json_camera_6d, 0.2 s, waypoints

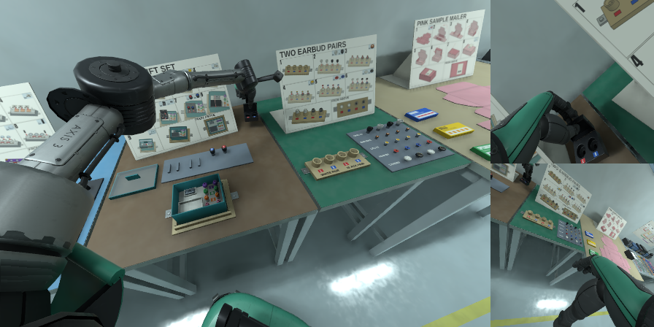R 484 134 79, 8 69 72, 15 -73 67, 96, tips 15 -12 123, 21 106 124, 4 106 125, -13 107 122, -28 104 102. L 20 -254 701, 6 49 87, 9 86 -50, 0, tips 15 -40 124, 24 -53 125, 6 -54 125, -10 -40 59, -21 -40 53. Base. Camera 421, -8 -69 -72
{"right": {"position": [0.484, 0.134, 0.079], "rotation": [-0.985, -0.059, 0.161, 0.154, -0.726, 0.671], "gripper": 0.096, "thumb": [0.015, -0.012, 0.123], "index": [0.021, 0.106, 0.124], "middle": [0.004, 0.106, 0.125], "ring": [-0.013, 0.107, 0.122], "little": [-0.028, 0.104, 0.102]}, "left": {"position": [0.020, -0.254, 0.701], "rotation": [0.994, -0.109, -0.008, 0.090, 0.863, -0.496], "gripper": 0.000, "thumb": [0.015, -0.040, 0.124], "index": [0.024, -0.053, 0.125], "middle": [0.006, -0.054, 0.125], "ring": [-0.010, -0.040, 0.059], "little": [-0.021, -0.040, 0.053]}, "base": [0.000, 0.000, 0.000]}

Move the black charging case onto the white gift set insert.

{"right": {"position": [0.483, 0.133, 0.080], "rotation": [-0.985, -0.058, 0.162, 0.153, -0.727, 0.669], "gripper": 0.096, "thumb": [0.015, -0.012, 0.123], "index": [0.021, 0.106, 0.124], "middle": [0.004, 0.106, 0.125], "ring": [-0.013, 0.107, 0.122], "little": [-0.028, 0.104, 0.102]}, "left": {"position": [0.024, -0.261, 0.658], "rotation": [0.995, -0.100, -0.011, 0.081, 0.863, -0.499], "gripper": 0.000, "thumb": [0.016, -0.049, 0.121], "index": [0.022, -0.049, 0.124], "middle": [0.006, -0.049, 0.123], "ring": [-0.010, -0.040, 0.058], "little": [-0.021, -0.040, 0.053]}, "base": [0.000, 0.000, -0.001]}
